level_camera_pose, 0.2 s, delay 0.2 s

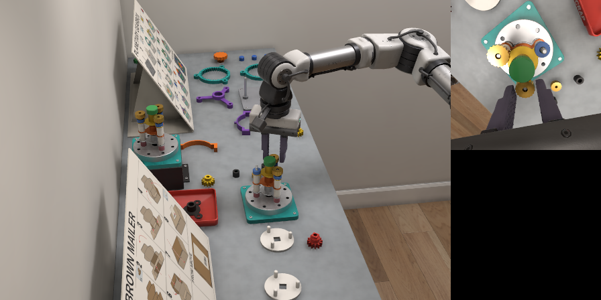R 95 817 1209, 0 100 0, -96 0 28, 29. Base. Camera 1740, -1 55 83, 100 3 0
R524704552500600500404500528029 B500500500

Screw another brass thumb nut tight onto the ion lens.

R523704552500600500400500495029
